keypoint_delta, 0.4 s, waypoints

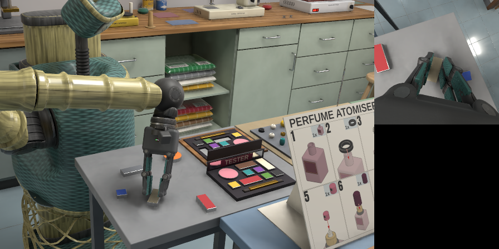R -50 605 934, -8 88 -46, -99 0 17, 25. Camera 641, 2 42 91, 100 -5 0

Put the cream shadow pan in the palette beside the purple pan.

R496457521512497502520499492
